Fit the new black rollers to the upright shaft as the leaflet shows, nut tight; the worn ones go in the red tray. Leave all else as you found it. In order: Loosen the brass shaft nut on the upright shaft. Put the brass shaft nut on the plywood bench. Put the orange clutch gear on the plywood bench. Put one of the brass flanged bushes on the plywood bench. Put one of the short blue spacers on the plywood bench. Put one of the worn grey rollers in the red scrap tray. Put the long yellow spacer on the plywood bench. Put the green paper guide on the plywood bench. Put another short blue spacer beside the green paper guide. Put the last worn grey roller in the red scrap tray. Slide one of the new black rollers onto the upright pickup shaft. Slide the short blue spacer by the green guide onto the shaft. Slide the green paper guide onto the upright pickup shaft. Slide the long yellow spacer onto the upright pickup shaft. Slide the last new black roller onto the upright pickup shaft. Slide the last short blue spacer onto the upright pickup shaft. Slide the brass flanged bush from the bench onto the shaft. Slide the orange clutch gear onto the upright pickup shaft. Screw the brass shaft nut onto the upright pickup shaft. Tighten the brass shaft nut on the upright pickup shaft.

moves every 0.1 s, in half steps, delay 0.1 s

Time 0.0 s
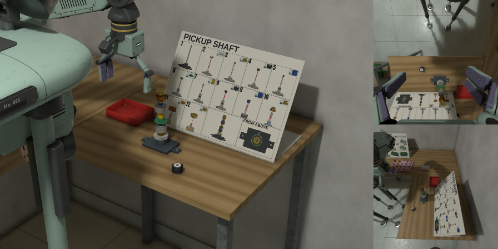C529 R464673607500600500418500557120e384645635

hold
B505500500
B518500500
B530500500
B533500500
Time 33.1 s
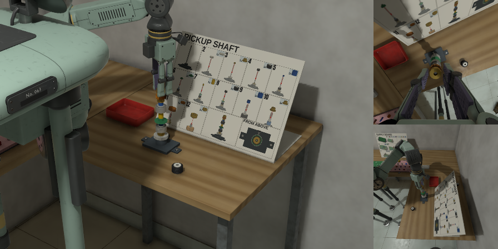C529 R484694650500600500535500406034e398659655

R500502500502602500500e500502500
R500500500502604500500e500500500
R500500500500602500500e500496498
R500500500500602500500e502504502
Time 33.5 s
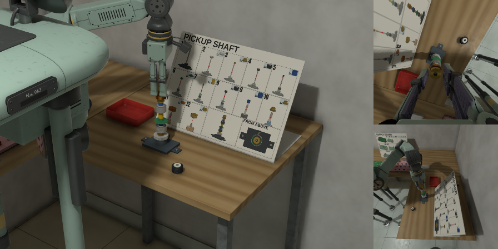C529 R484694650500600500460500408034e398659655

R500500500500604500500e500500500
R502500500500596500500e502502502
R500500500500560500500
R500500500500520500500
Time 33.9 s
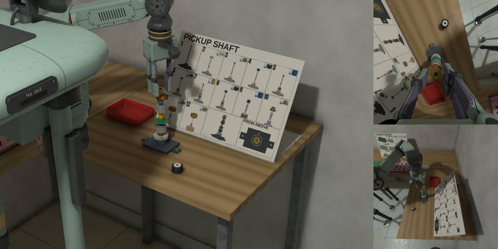C529 R484694649500600500410500457034e398660656

hold
R500500500500500500466
R500500500
hold
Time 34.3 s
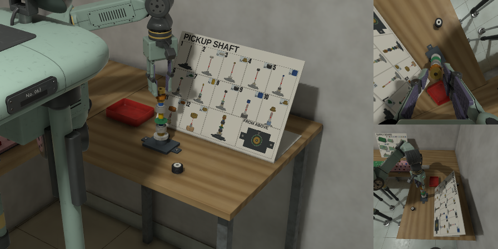C529 R484694650500600500408500460029e398661656

hold
hold
hold
hold
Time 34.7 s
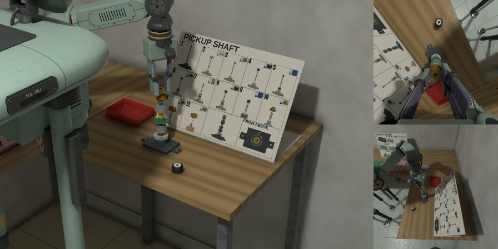C529 R484694650500600500408500460024e398661656

hold
hold
hold
R500500500500458500500
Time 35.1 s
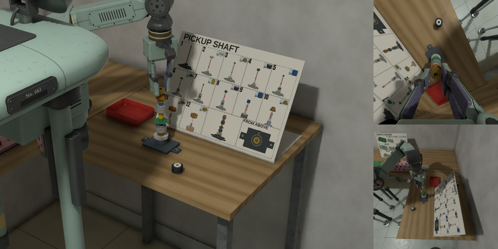C529 R484694650500600500409500458024e398661656

R500500500500414500500
R500500500500396500500
R500500500500400500500
R500500500500398500500e495474484
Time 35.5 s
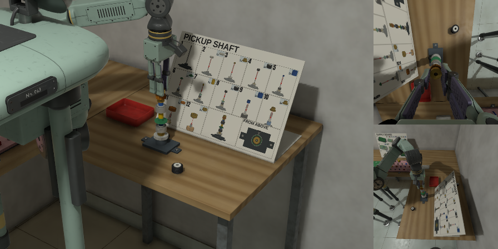C529 R484694650500600500464500407024e395651651

R500500500498398500500e500500500
R500500498498398500500e500498498
R500500498500398500500e500500500
R500500498500396500500e500506504
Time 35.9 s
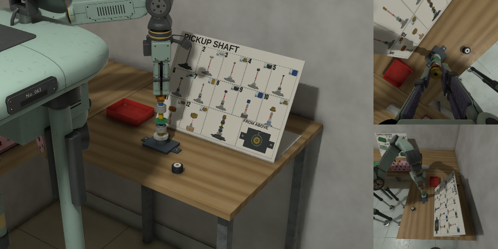C529 R484694650500600500538500408024e395650650

R500500498498396500500e500500500
R500500498498396500500e500502502
R500500498500398500500e498498498
R500500498500398500500e498498498
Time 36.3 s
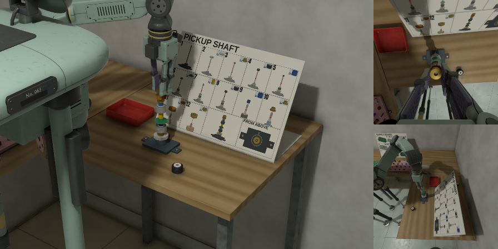C529 R484694650500600500588500452024e395650650

R500500498500398498500e500508504
R500498498500400498500e500504502
R500498498498400500500e500500500
R502498498498396498500e500500500
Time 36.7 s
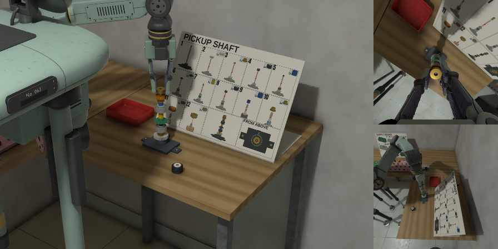C529 R484694650500600500596500527024e395650650

R502498498500398498500e498494496
R502498498500398500500e497492494
R502498500500406500500e497490494
R500496500500442498500
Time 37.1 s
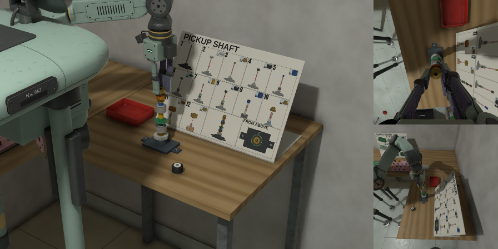C529 R484693650500600500552500585024e395648649

R500494500
hold
hold
hold
R500486500
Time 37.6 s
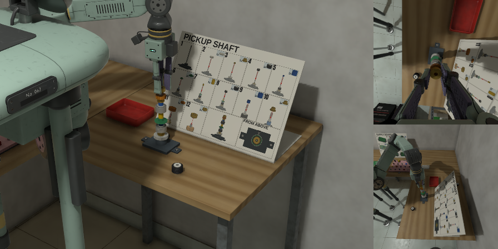C529 R484693650500600500544499590024e395647648

R504472498500502500500
R517464488500516500500
R532464479500532500500
R543474470500538502500
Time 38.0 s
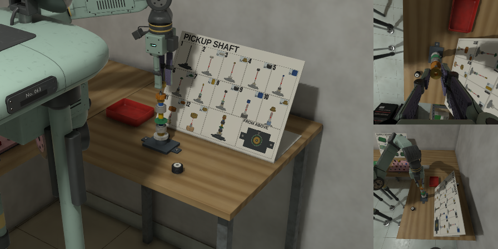C529 R486687648501600500551499586024e399645649

R551488465500540500500e560502520
R555502463500540500500e560510522
R553514465500540500500
R547530469500540500500
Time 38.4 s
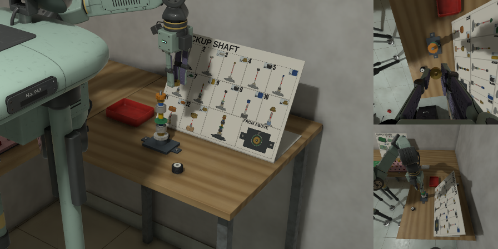C529 R497685640500600500575500567024e412646653

R538542474500538498500
R528552481500538498500
R521560486500538498500
R513564491500538500500
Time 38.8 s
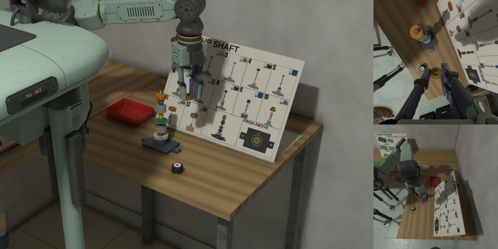C529 R505695635500600500591500542024e419652657

R507566493500540500500
R504564498500538500500e508548519
R502566500500538500500e504554520
R500564500500540500500
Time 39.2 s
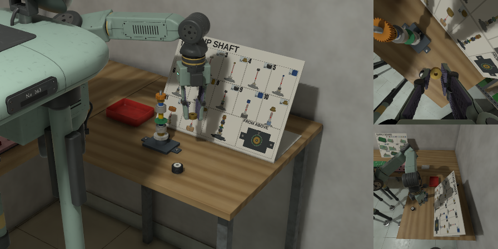C529 R507711634500600500599500510024e421663661

R500564498500540500500
R500566498500540500500
R500566500500540498500
R500568500500538498500
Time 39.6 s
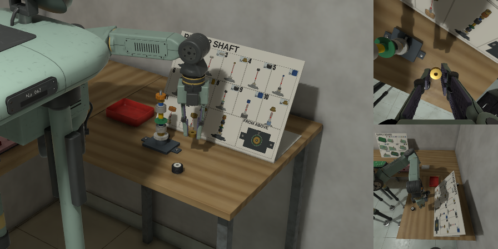C529 R507724634500600500599500483024e422672664

R500562502500534500500
R500552500500522500500
R500534500
R498518500
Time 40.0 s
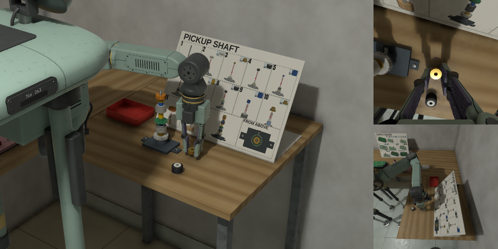C529 R507736634500600500593500464024e422679665

hold
hold
R500502500500500500512
hold
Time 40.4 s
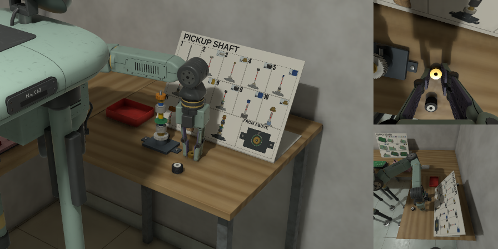C529 R507737634500600500593500464024e421679665

hold
hold
hold
hold
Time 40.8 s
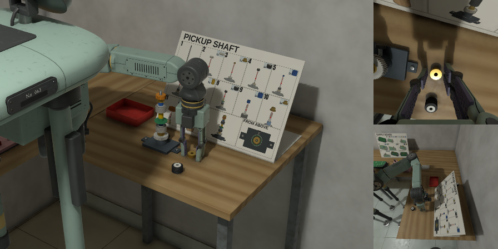C529 R507738634500600500593500464036e421679665

R500486500
R500460500
R500432500500502500507e504472496
R500412500500506500500e505464493
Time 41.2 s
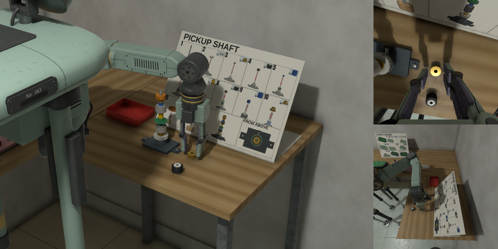C529 R507729634500600500593500463037e421675665

R500400500500508500500e507456491
R500396500500510502500e507454491
R496396502500510502500
R493396507500512500500
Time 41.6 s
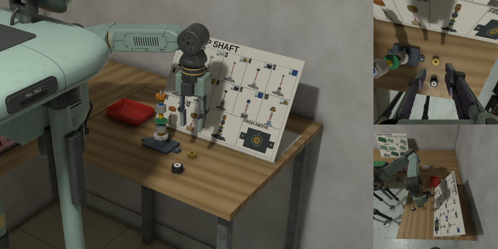C529 R506707634500600500590500457043e422666662

R479402514500512500500
R462412526500512502500e462446477
R443434537500510502500e440460478
R426460549500510500500e424490483
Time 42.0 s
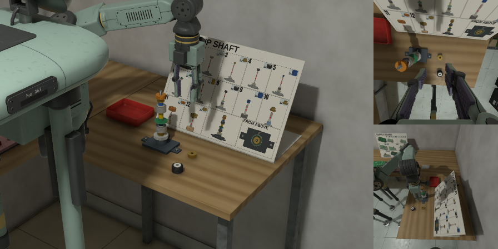C529 R497687641500600501586500449043e415656658

R423496553498510500500e412500480
R430526549500510502500e418510482
R451542533500506502500e443524491
R479552514
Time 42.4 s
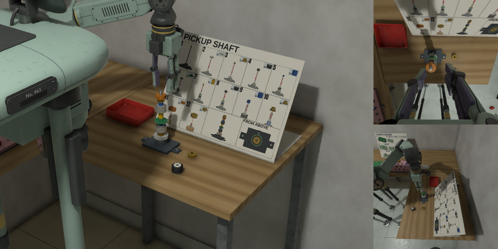C529 R484692649500600500583500444043e399659655

R496544504
R502520500
hold
hold
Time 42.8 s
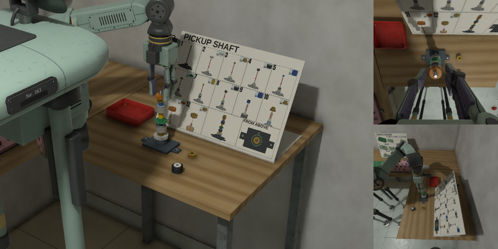C529 R484698650500600500583500444043e397662656

R500500500500500500460
R500500500500500500460
R500500500500500500460
R500500500500500500462
hold
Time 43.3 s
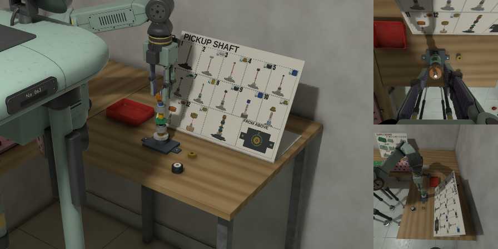C529 R484698650500600500583500444026e397662656

hold
hold
hold
R500494500
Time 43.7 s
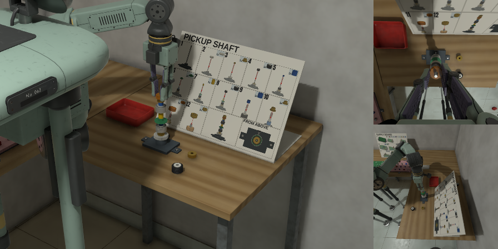C529 R484698650500600500583500444025e397662656

R500468500
R506442499
R534440495
R565456490
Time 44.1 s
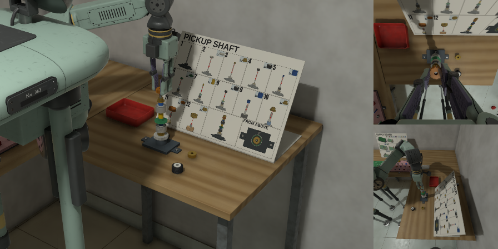C529 R485689650500600500583500444025e401656655

R585492486
R591528483
R577562487502500498500
R557586491
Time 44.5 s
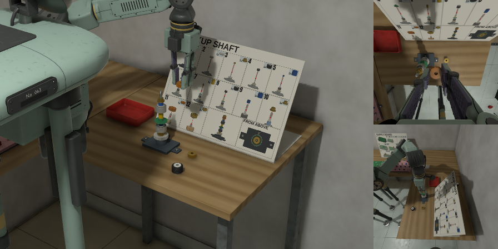C529 R505692646499600500583501444025e418653658

R540602494e528548521
R530608495
R522612496
R516610497
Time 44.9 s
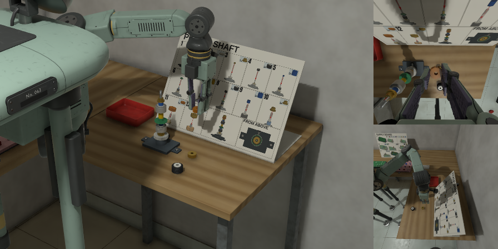C529 R512715645499600500583500444025e424663662

R510606499
R506598499
R502574500
R500544498
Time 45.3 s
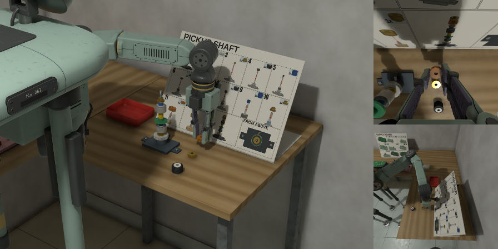C529 R514735645500600500583500444025e425672664

R498520500
hold
hold
R500502500
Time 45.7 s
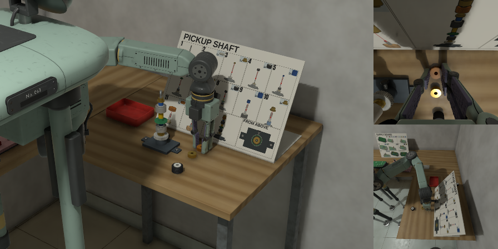C529 R514737645500600500583500444025e425673664

R500502500500500500512
hold
hold
hold
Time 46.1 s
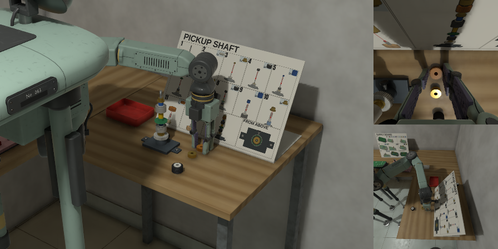C529 R514738645500600500583500444037e425673664

R500496500
R500474500
R500448500500500500494
R496422500e495472494
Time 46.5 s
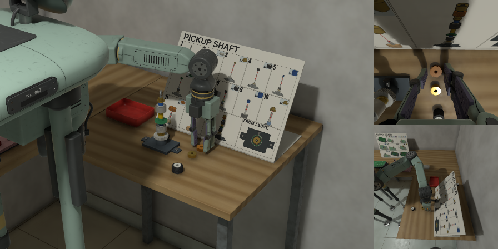C529 R514730644500600500583500444033e425671664

R492406501e493462491
R488402501e491454487
R484400503e489458487
R478398504e485456485
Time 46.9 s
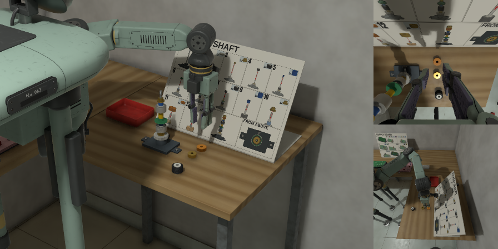C529 R511708645501600500583500444031e423662661

R470404505
R458408506
R447418509
R429442513
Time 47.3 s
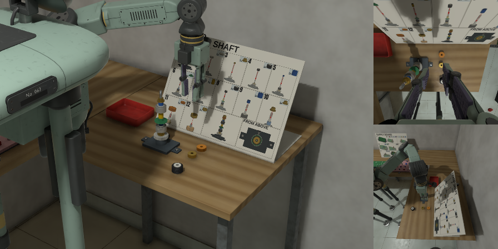C529 R503691646501600500583500444031e415654658

R415472514
R417506514
R427536513
R461558508e458542502
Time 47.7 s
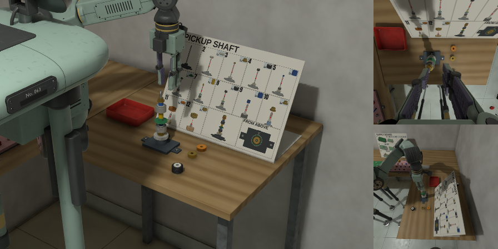C529 R485691649501600500583500444031e399657655

R488566503
R500546500
R500514500
hold
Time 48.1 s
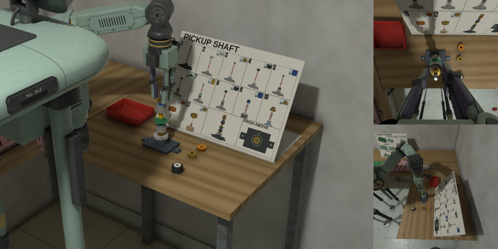C529 R484700650500600500583500444031e397662656

hold
R500500500500500500469
hold
hold
hold
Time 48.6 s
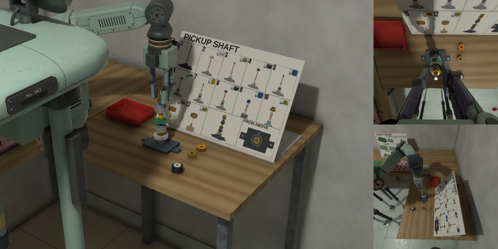C529 R484700650500600500583500444025e397662656

hold
hold
hold
hold
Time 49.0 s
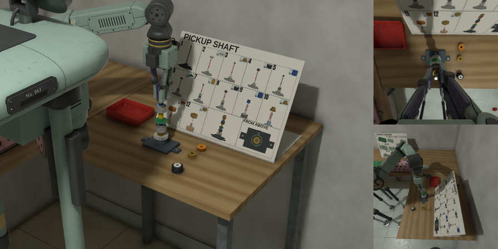C529 R484700650500600500583500444013e397662656

R500494500
R500460500
R506424499
R531422491
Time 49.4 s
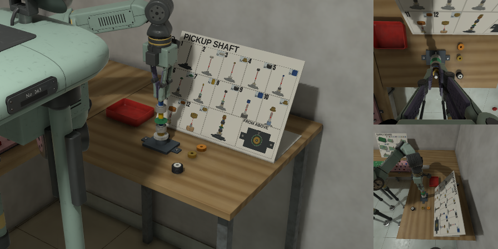C529 R484694650500600500583500444012e398658655

R560448480
R580486474
R590516472
R590542472
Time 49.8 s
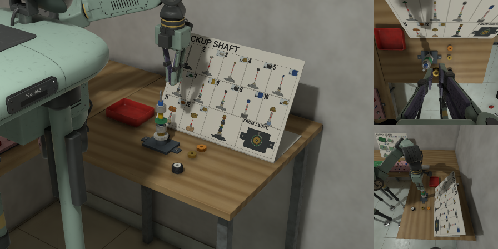C529 R500686644499600500583500444012e414651656

R578560475e570518516
R568574478
R562582480
R558590480
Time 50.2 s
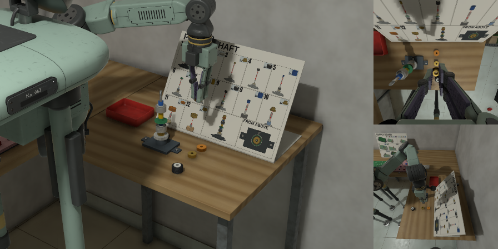C529 R514699640499600500583501444012e429655659

R553592483
R543594486
R535596489
R523598492
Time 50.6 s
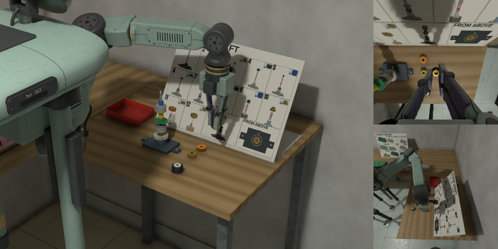C529 R524719636499600500583501444012e439663661

R514592495
R504568498
R500542500
R500520500
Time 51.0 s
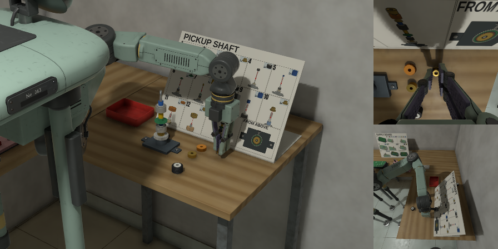C529 R527736635500600500583500444012e441669662

hold
hold
R500502500500500500512
hold
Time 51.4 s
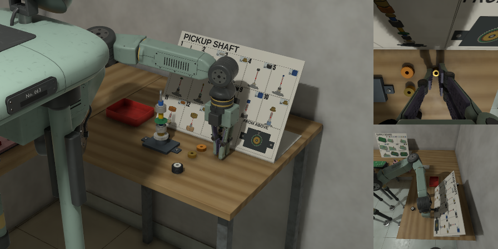C529 R527737635500600500583500444014e441670662

hold
hold
R500496500
R498472500e498492498
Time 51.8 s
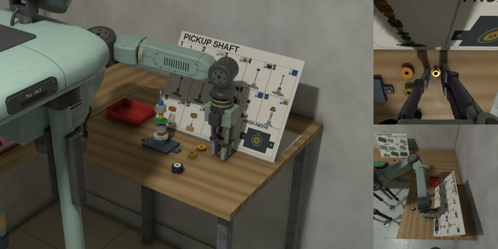C529 R527737635500600500583500444024e441670662

R496442500500500500507e494480497
R488416503
R478402506
R465398511
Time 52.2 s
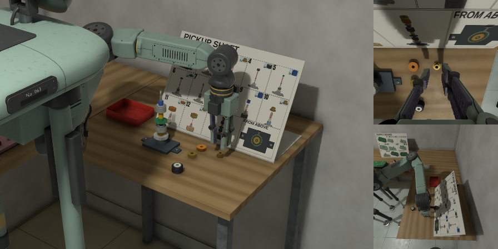C529 R525723636500600500583500444032e437663661

R455400516
R444404519
R436410520
R428418523
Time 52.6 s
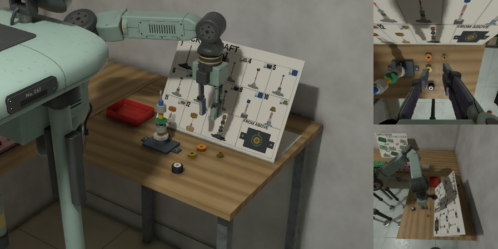C529 R515702639501600501583500444031e425654658

R422430527e433488488
R410448530
R405470533
R408502531
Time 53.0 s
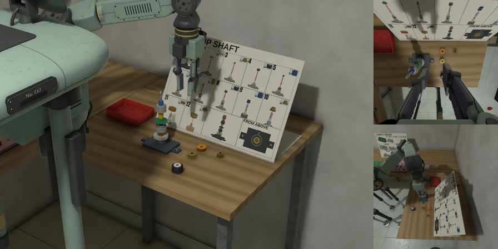C529 R497688645501600501583500444031e408653656

R424534525
R455558516
R486564505
R500556500
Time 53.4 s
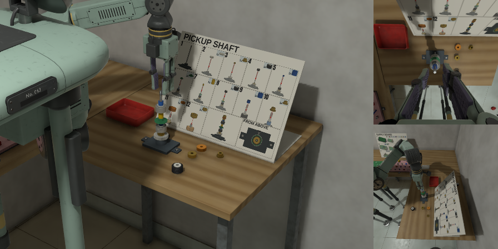C529 R484698650501600500583500444031e396660655

R500542500
R500522500
hold
hold
